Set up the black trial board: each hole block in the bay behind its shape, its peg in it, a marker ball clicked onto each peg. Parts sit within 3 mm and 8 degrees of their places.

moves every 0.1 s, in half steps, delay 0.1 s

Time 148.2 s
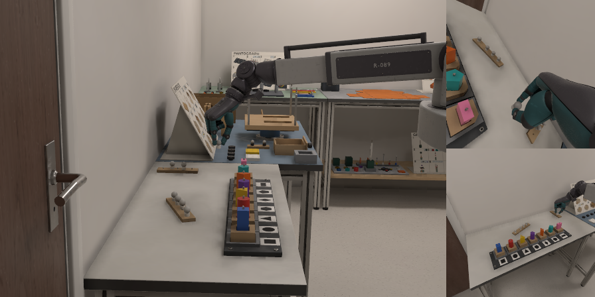C513 R505592683500600500411500454000t515534622i516562622m507532570r492528565l483531557e550539689

R560500398
R554500405
R540502430
R524506457
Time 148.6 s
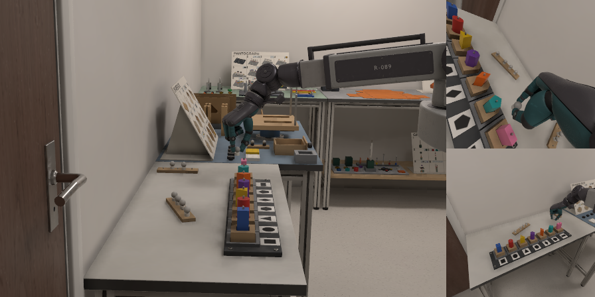C513 R516592664500600500411500454000t515534622i516562622m507533570r492529565l483531557e562538672

R510512480
R502516495
R498512501
R499506503
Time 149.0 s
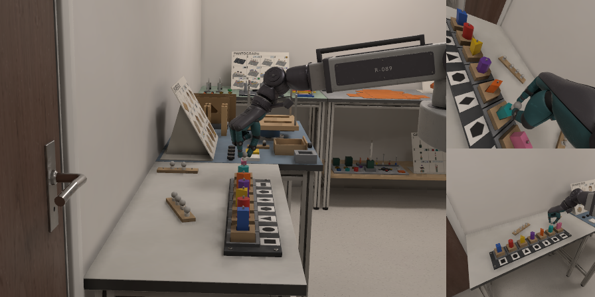C513 R518594661500600500411500454000t515534622i516562622m507533570r492529565l483531557e564541669

hold
R498502501
hold
R498500501
hold
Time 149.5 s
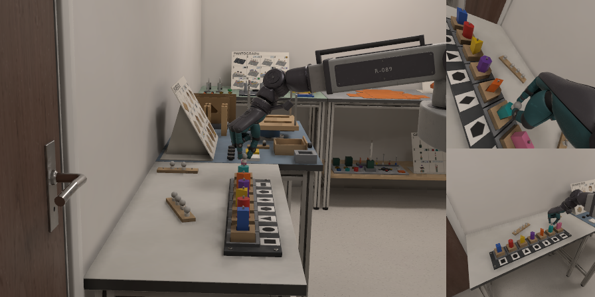C513 R518595661500600500411500454000t515534622i516562622m507533570r492529565l483531557e564541670

R498504501
R496508500
R497510499
R498510501
R498510501
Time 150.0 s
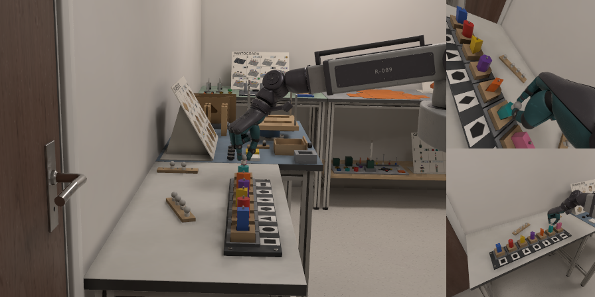C513 R518597661500600500411500454000t515534622i516562622m507533570r492529565l483531557e563542670

R498510501
hold
hold
R498504501t502513495i502488497m500500501l501500501
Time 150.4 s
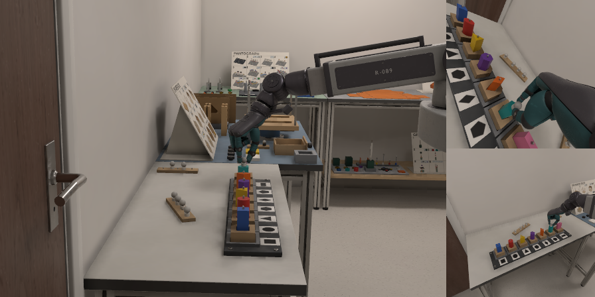C513 R518598661500600500411500454000t515534622i516562622m507533570r492529565l483531557e563543670

R498506501t503524490i504477493m500500503r499501500l501500503
R498508501t505534482i507465485r499501499l501500502
R500512500t505534481i506465483m500500501
R500516500t506536480i506465483m500500499l501500500
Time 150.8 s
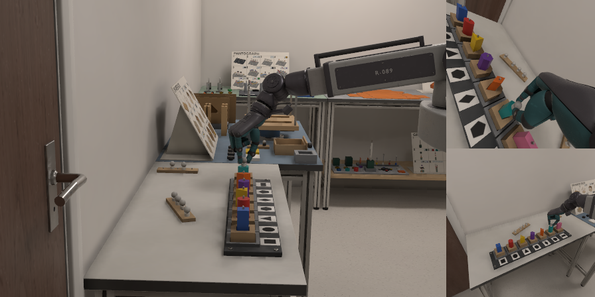C513 R518598661500600500411500454000t514535621i516561622m507532572r492529565l483531558e563544670

R498518501m500500498
Rt507534482i507464483r500500497
Rt506534481
hold
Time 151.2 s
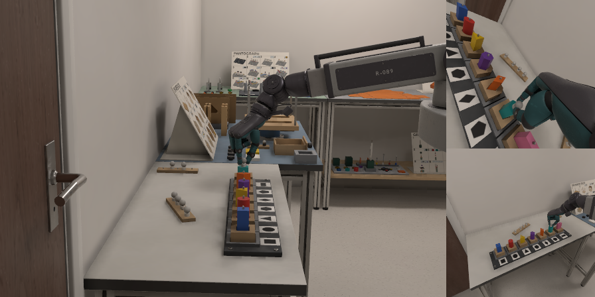C513 R518599661500600500411500454000t514536621i516561622m507533570r492529564l483531557e563544670

hold
R498508501t503518493i503481494r500500499l500500501
R498504501t500499500i500499500r500500501l500500501
R498502501i500501500r499500500l501500500
Rr500500499l501500500
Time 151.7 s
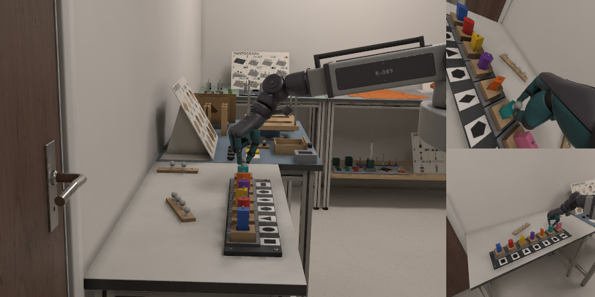C513 R517599661500600500411500454000t514533621i516563622m507533570r492529565l483531557e563544670

Rt501500500r500500499
R500498500i500501500
R498480501t500496500i499505501m500500501r500500501l500500501
R498464501t500491500i499508501m500502505r500500503l499501505
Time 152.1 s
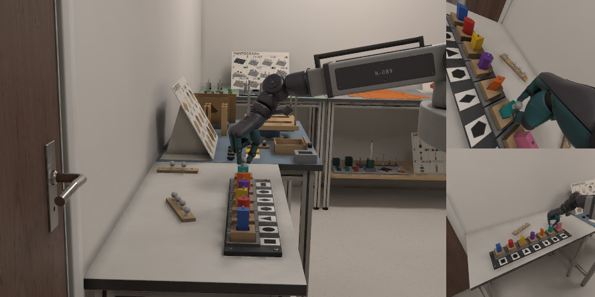C513 R517596661500600500411500454003t514531621i515566623m507533571r492529566l483531557e563543670

R495464504500502500500m500502510r500499506l500500505
R490472511500508500500t501496500i500502500m500501506r499501509l500501509
R470484534500522500500m499502509l500500505
R450496557500540500500m499502507r499502505l500500506
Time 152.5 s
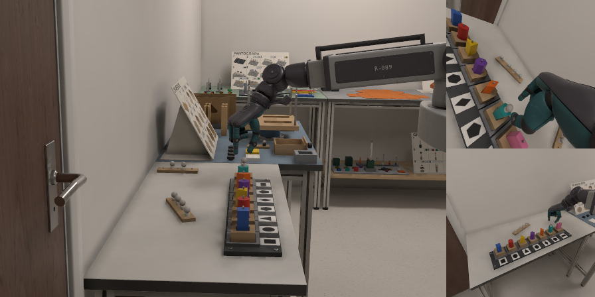C513 R515591664500600500408500461012t515525621i515570623m507534580r492529574l482531565e562538671

R430502580500554500500m499501506l500500504
R418502593500564500500m500501503r500501502l500501504
R413500597501568502500m500501502r500501502
R412500600503570501500l500501502
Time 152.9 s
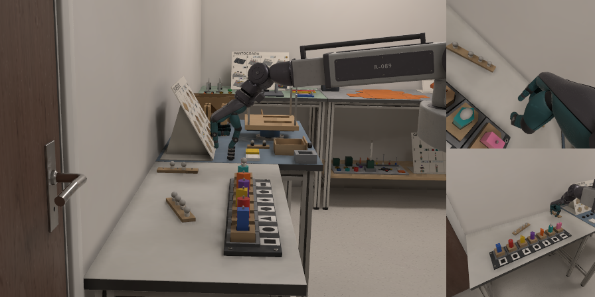C513 R496591686501600498401501512012t515525621i515569623m506536586r491531578l482532569e549538678

R412500600503570501500m500500501
R412502598504568503500
R412504598503568501500
R412510598503570501500
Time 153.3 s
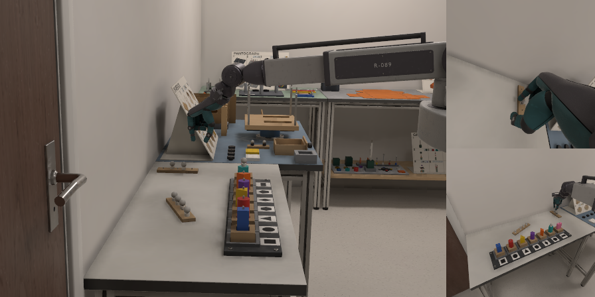C513 R480591705501600498416502555012t515525621i515569623m506536587r491531579l482532570e528539685

R415524596503568501500
R422540588504562500500
R441552566504546500500
R462556541503530501500
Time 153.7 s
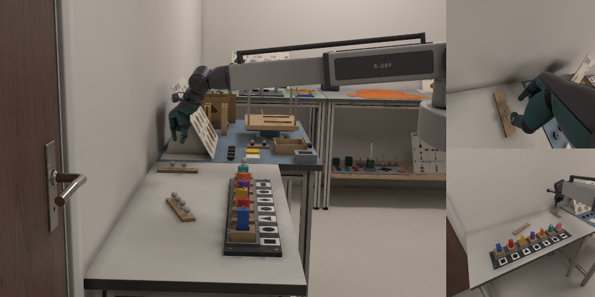C513 R463600724500600499450501587012t515525621i515569623m506536587r491531579l482532570e504546694

R483544519503516501500
R496528506
R500516500
hold
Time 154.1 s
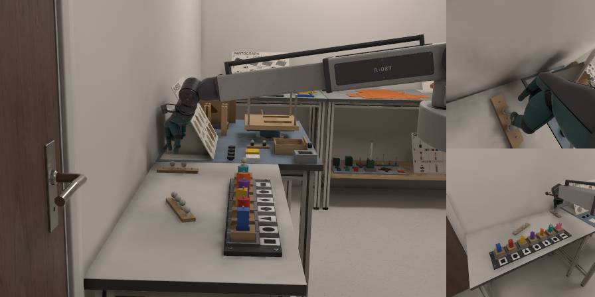C513 R461606726500600500454500589012t515525621i515569623m506536587r491531579l482532570e501552695

R500502500
hold
hold
hold
R498514501
